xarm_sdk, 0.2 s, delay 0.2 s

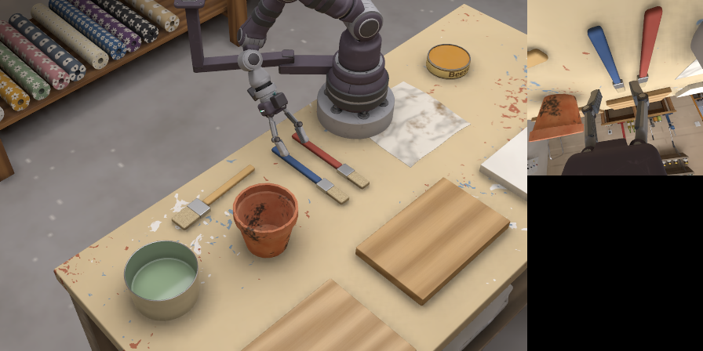R 160 -136 61, 45 46 -77, -71 70 0, 44. Camera 1229 -109 1102, -68 -6 -73, -5 100 -3
arm.set_servo_cartesian([159.9, -135.6, 60.9, 179.8, 39.7, -134.7])
arm.set_gripper_position(406)

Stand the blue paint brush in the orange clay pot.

arm.set_servo_cartesian([163.2, -132.7, 51.1, 179.8, 39.8, -135.2])
